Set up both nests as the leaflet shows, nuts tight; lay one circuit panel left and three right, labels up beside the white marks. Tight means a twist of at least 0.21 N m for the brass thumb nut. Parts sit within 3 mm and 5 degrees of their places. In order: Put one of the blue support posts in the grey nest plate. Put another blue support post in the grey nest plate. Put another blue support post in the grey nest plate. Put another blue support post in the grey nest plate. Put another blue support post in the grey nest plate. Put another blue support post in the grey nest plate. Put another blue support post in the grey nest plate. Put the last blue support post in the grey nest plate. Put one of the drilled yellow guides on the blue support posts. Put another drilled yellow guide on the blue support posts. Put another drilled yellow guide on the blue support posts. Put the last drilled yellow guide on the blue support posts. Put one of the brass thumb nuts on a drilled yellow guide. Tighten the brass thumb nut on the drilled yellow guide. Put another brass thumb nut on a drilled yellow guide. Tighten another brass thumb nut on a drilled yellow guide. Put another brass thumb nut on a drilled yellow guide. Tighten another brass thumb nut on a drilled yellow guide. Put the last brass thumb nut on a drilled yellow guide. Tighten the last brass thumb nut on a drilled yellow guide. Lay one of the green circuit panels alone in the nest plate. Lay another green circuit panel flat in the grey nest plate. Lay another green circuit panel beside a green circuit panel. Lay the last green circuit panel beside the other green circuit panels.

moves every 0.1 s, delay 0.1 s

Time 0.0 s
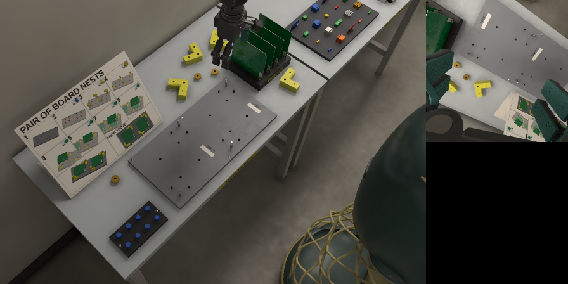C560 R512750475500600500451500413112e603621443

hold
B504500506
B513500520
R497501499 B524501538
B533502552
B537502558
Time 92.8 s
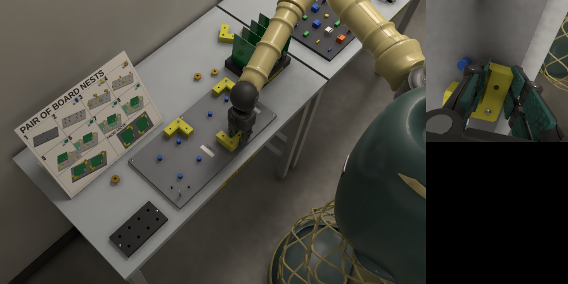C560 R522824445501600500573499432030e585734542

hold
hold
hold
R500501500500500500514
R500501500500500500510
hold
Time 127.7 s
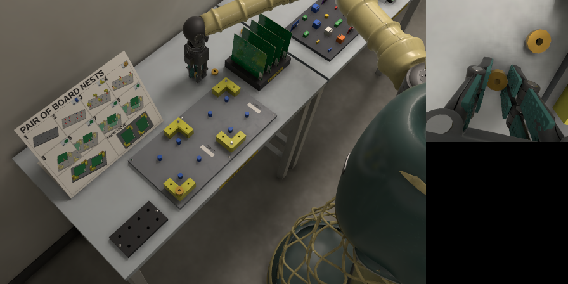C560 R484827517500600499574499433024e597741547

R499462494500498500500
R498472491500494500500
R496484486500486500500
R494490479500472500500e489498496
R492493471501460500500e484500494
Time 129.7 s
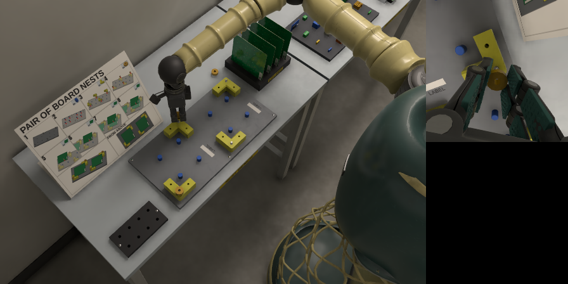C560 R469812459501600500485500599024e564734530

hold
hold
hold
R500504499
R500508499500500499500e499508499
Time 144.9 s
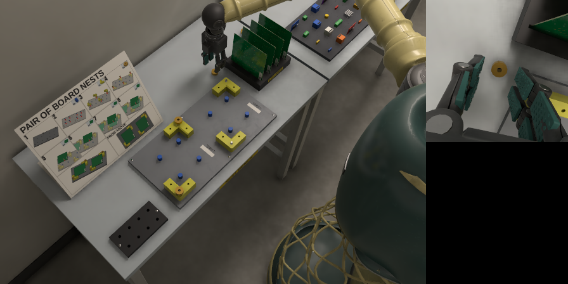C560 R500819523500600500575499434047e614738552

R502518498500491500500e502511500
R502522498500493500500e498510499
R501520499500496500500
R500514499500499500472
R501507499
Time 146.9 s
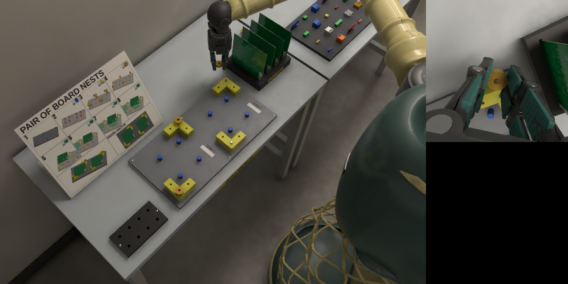C560 R505811515500600499598500519023e618735553

R509499483500446500500e504498501
R510500483501446500500e502502500
R508499485500447500500e501501500
R507500488500452500500e501498500
R505500491500462500500e501500500
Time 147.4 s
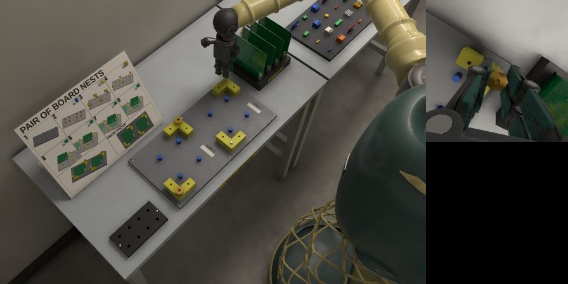C560 R509811507500600499537501593023e619735553

R504500494500474500500
R503503495500487500500
R502505495
hold
hold
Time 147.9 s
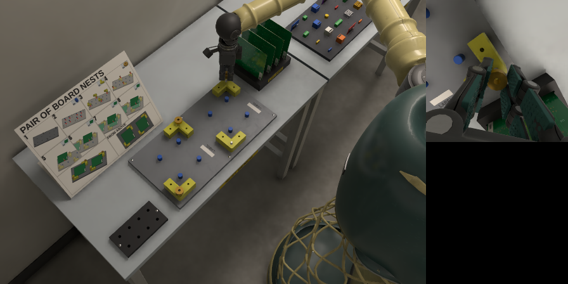C560 R511813504500600500506500600023e620735553

hold
R500504499
R500508499500500499500
R500509499
R500507500
R500506499
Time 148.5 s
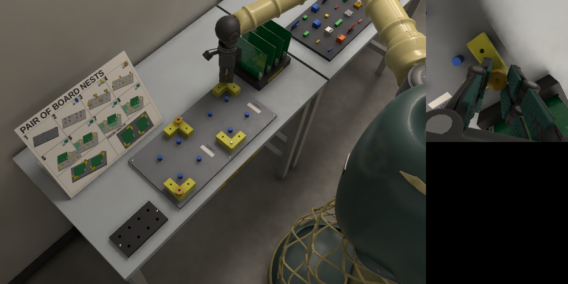C560 R511815504501600499506501600023e619736553

R500505499500502501500
R500503499500517500500
R500500500500533500500e501503500
R500500499500543500500
R500500500500548500500e501504500
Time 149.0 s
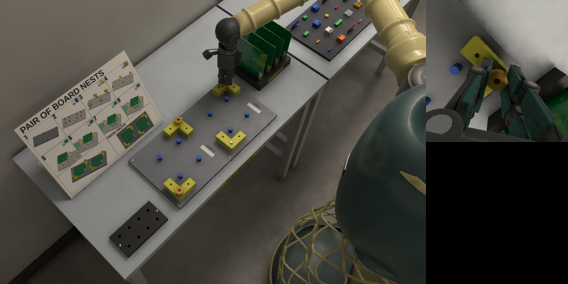C560 R511817504501600499530501595023e619737553

R500500500500550500500
R500500500500551500500e501502500
R500500500500549500500
R500500500500545500500e501503500
R500500500500534500500
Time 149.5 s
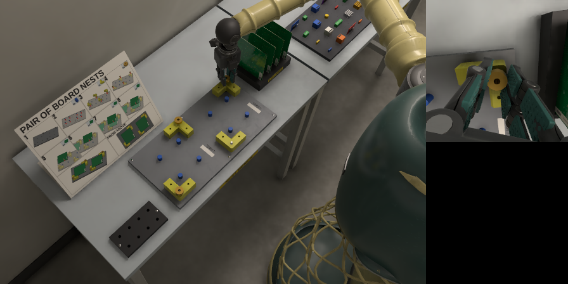C560 R511817504500600499594500534023e619738553

R500500500500517500500
R500500500500505500500
hold
hold
R500500500500500500515
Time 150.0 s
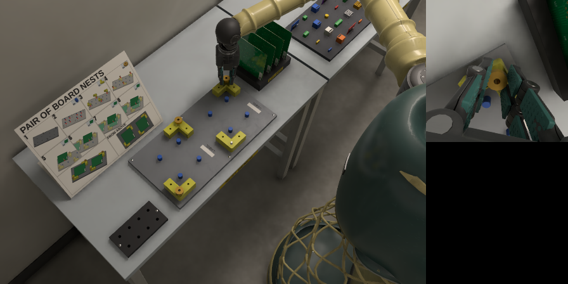C560 R511817504500600499600500503023e619738553

R500500500500500500510
hold
hold
R502499499
R506499499
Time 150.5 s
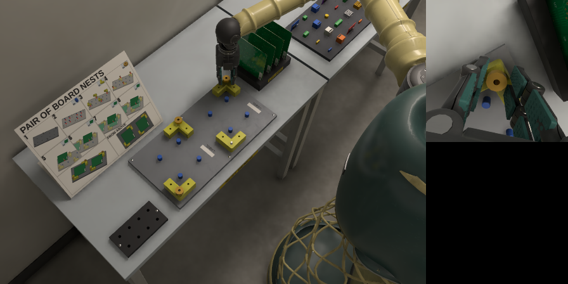C560 R511818504500600499600500503034e619738553

R507499504
R504500513
R498500517
R491500511
R488499495e484503497
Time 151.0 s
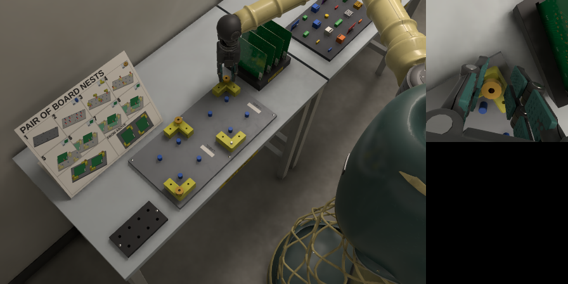C560 R512818509500600499600500503034e622738553

R491499472e482503497
R500499465e486502497
R509499478e501502500
R512499501
R508500526
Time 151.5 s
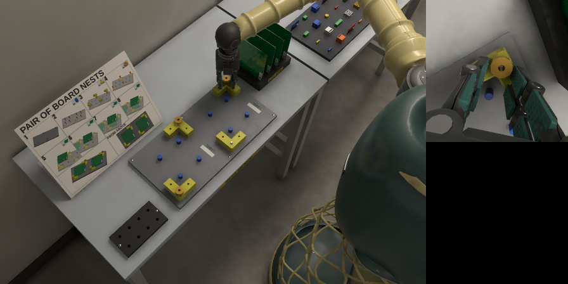C560 R512817499501600500600499503034e617739552

R500500534
R491500521
R488500497
R491500472e480504496
R500500466
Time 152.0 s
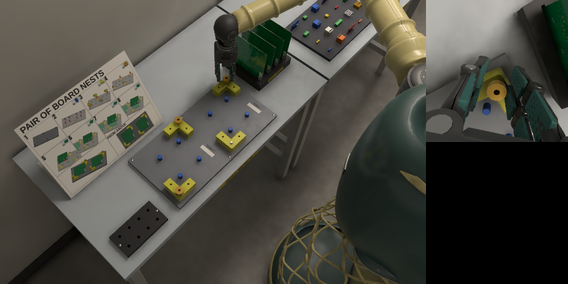C560 R510818507501600499600499503036e619738553

R509499478
R513500501
R508500526
R500500534e513500502
R491500521e497502499
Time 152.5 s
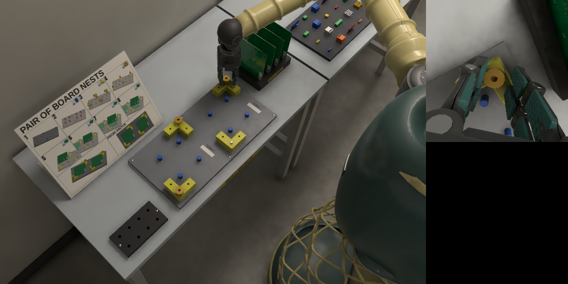C560 R512818506500600499600500504035e620738553

R487500497e484501497
R491500472e482502497
R496499465e485504497
R497499477e490500498
Re496499499
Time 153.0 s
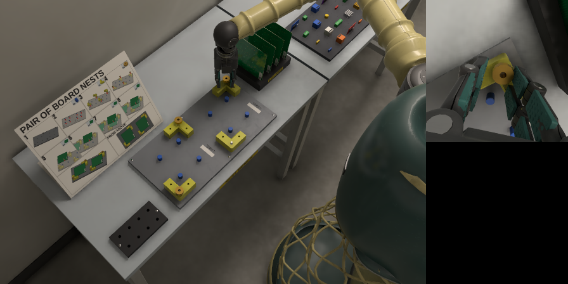C560 R510818500501600499600499503036e616739552

R496499497
hold
R497499500
hold
R504499500
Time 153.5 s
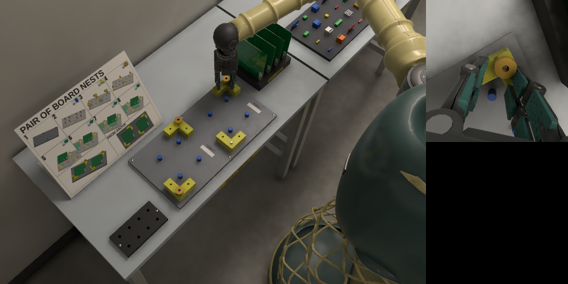C560 R510818499501600499600499502035e615739552

R511499503
R511500518
R504500533e518500503
R495500528e506501501
R488500511e490502498
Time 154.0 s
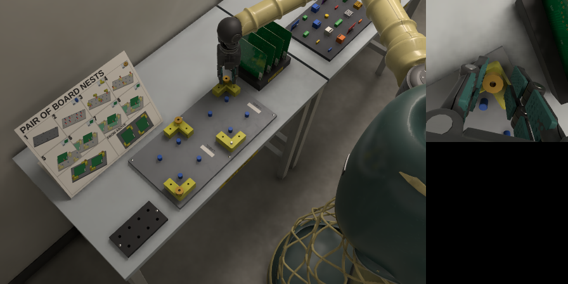C560 R512818508500600499600500503034e621738553

R489500484e483502497
R496500465
R504499469
R512499487
R511500515
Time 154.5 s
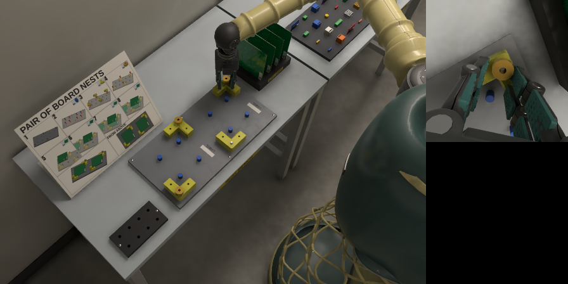C560 R511818499501600500600499503033e617739552

R505501535e519501503
R495501529
R487500510
R488499483
R496499465
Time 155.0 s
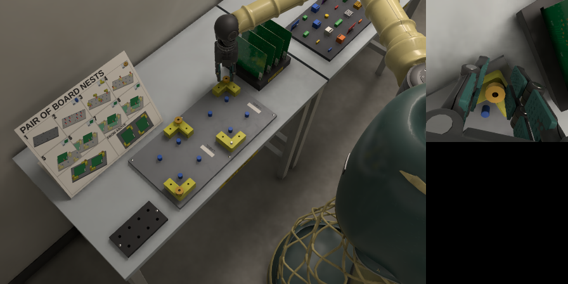C560 R510819508501600499600499503036e620738553

R505498469e495503499
R512498488
R511499515
R503500533
R495500529
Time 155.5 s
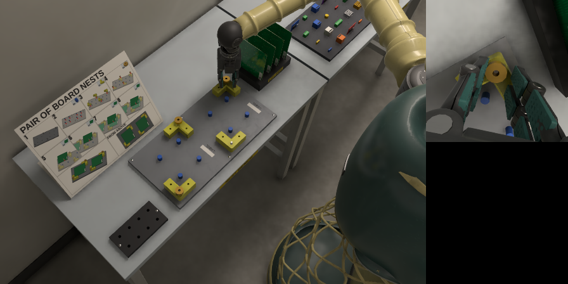C560 R512818503500600499600500504035e620739553

R487500511
R488500492e485504497
R495500482
R500499485
R504499492
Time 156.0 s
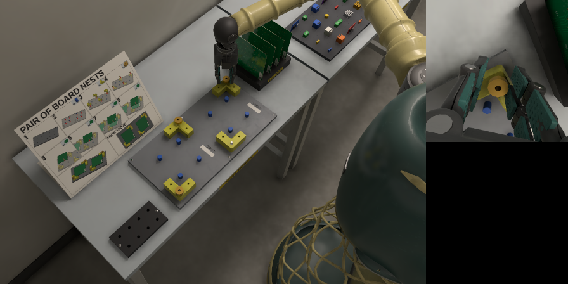C560 R510819505501600499600499503035e618739553

R503499497
R502500498
R501500499
hold
hold
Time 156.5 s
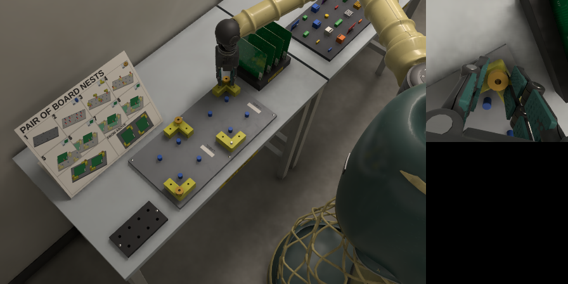C560 R511818504500600499600500503033e619738553

hold
R501500500
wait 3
R500499499500500500482
hold
hold
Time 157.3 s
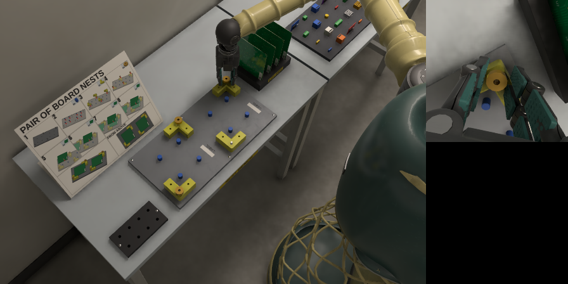C560 R511819504500600499600500503033e619738553

hold
hold
R500500500500500500492
R500500500500508500500
R500499499500524500500
R500499499500537499500e499501500
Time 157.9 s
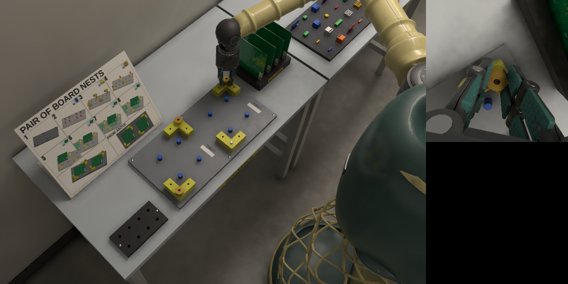C560 R511818504500600499600500494023e619738553

R500499499500541499500
R500499499500542500500e501504500
R500499499500542500500
R500499500500542500500
R500499500500542500500e501502500
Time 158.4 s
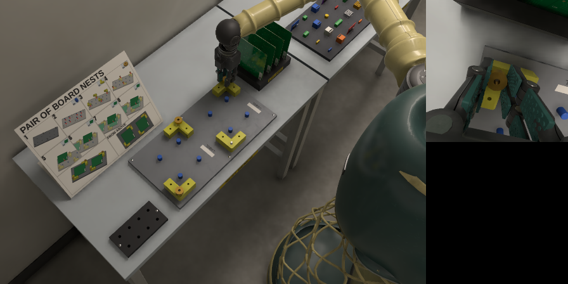C560 R511819504500600499567499426023e619739553

R500499500500541500500
R500499500500542500500e501504500
R500499500500542500500
R500499500500542500500
R500499500500542500500e500500500
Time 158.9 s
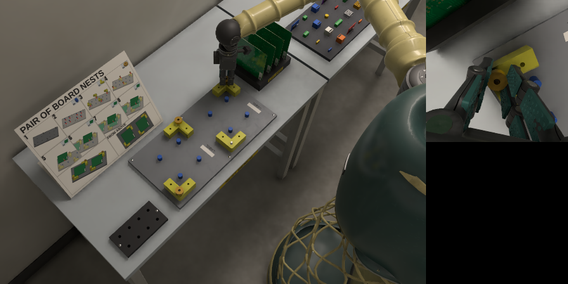C560 R511819504500600500496500400023e620740553

R500499500499542500500
R500499500499542500500e501502500
R500499500500542500500
R500499500500542500500e501503500
R500499500500542500500
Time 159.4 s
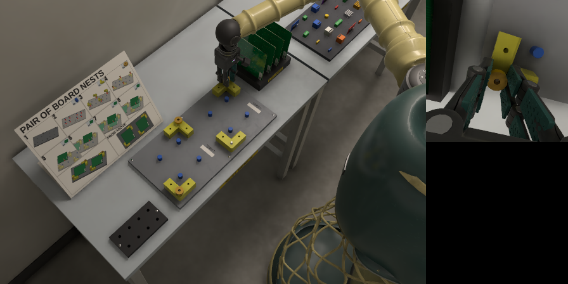C560 R511819504500600499426500433023e619740553

R500499500500541500500e501503500
R500499500500542500500
R500499500500543500500
R500499500500542500500e501503500
R500499500500541500500
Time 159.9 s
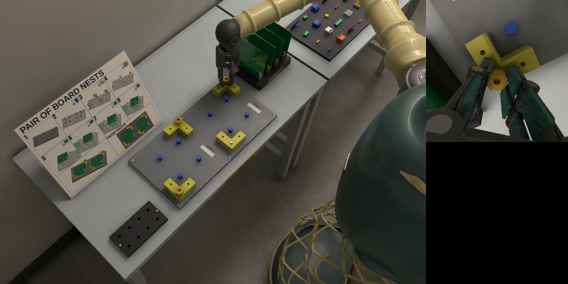C560 R511819504500600500400500505023e620741553

R500499500500542500500
R500499500500534500500e500500500
R500499500500518500500
hold
hold
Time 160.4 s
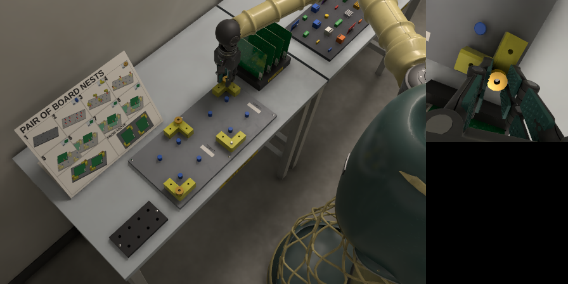C560 R511819504500600499418501557023e620742553

R500499500500499500514
R500499500500499500513
hold
hold
R500500499500498500500
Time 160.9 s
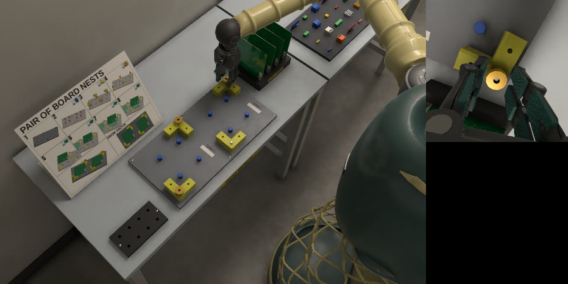C560 R511818504500600499417501556036e620742553

R500499499500486500500
R501499499500471500500e500499500
R500500499500459500500
R500500500500452500500e500499500
R499499500500450500500e500500500
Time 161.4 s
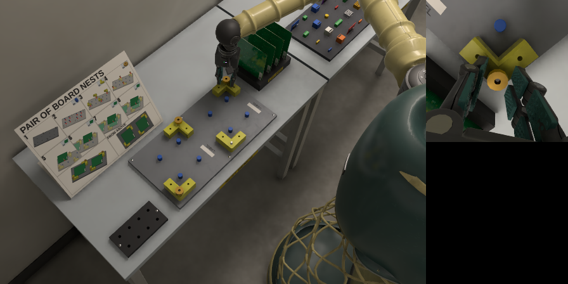C560 R511819504500600499401500513036e620742553

R500499499500449500500
R500499499500450500500e499498500
R500499499500450500500
R500500499500450500500e500501500
R500499500500449500500
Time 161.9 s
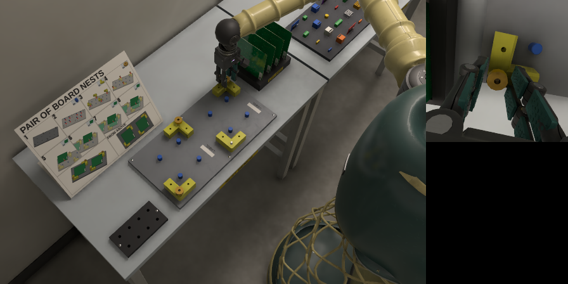C560 R511818504501600499432500427036e619741553

R500500500500449500500e500500500
R500500499500450501500
R500500499500450501500
R500499499501449500500e499498500
R500499499501450500500
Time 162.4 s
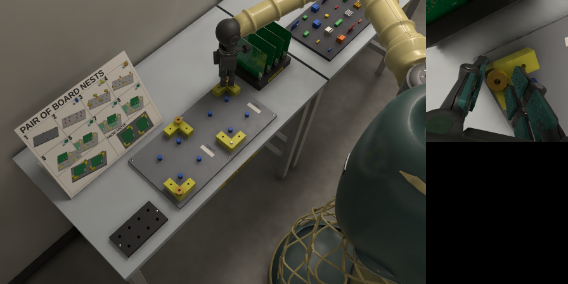C560 R511818504500600499519499402036e620740553

R500500499500450500500e500500500
R500499500500450500500
R500500500500452500500e500500500
R500499499500457500500
R500500499500469500500
